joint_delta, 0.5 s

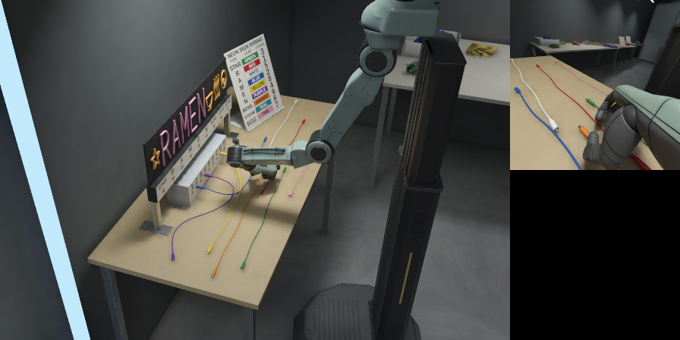R joints 12 17 61 -40 -104 163, 452 -254 878, 8 -48 -88, -97 -23 4, 14, tips 22 33 129, 23 80 130, 8 53 89, -14 48 80. Torso joints 837. Base. Camera 323 1687 2305, 7 -81 -59, -100 -9 0

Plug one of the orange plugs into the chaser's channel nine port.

R520547385507557541499t500501500i500499500m500500500r500500500
